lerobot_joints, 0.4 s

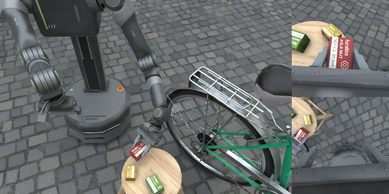R joints 72 -18 48 3 -115 31, 621 71 834, 0 0 -100, 0 -100 0, 110. L joints 16 26 60 73 -57 -75, 585 332 534, 51 -53 -68, -72 -69 0, 54. Torso joints 546. Camera 1095 354 1508, -66 1 -75, 3 100 0
{"right_j1.pos": 71.5, "right_j2.pos": -17.5, "right_j3.pos": 48.4, "right_j4.pos": 3.0, "right_j5.pos": -115.2, "right_j6.pos": 31.4, "right_grip.pos": 100, "left_j1.pos": 16.3, "left_j2.pos": 26.5, "left_j3.pos": 59.8, "left_j4.pos": 72.8, "left_j5.pos": -57.0, "left_j6.pos": -74.6, "left_grip.pos": 49, "t1.pos": 546.3}

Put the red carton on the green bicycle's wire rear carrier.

{"right_j1.pos": 71.5, "right_j2.pos": -17.5, "right_j3.pos": 48.4, "right_j4.pos": 3.0, "right_j5.pos": -115.1, "right_j6.pos": 31.4, "right_grip.pos": 100, "left_j1.pos": 14.9, "left_j2.pos": 28.9, "left_j3.pos": 68.9, "left_j4.pos": 70.9, "left_j5.pos": -60.2, "left_j6.pos": -66.4, "left_grip.pos": 47, "t1.pos": 546.4}
